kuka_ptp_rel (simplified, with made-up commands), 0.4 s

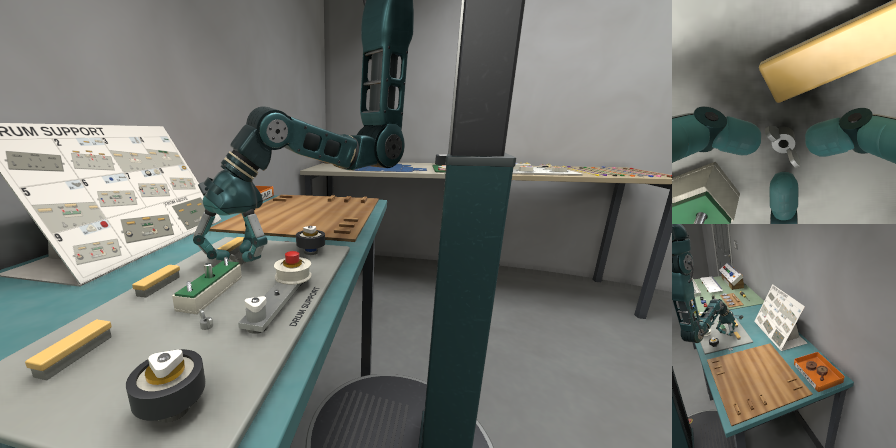R joints -56 -6 112 -10 -67 -165, 280 265 11, 0 0 -100, -75 -67 0, 32, tips 0 -24 137, 20 12 136, -21 12 137. Torso joints 774. Base. Camera -78 720 234, 33 -90 -28, -94 -34 -1

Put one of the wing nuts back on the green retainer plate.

PTP_REL {A1 0.02, A2 -0.15, A3 -1.73, A4 -0.14, A5 1.84, A6 0.34}
GRIP(31.7)
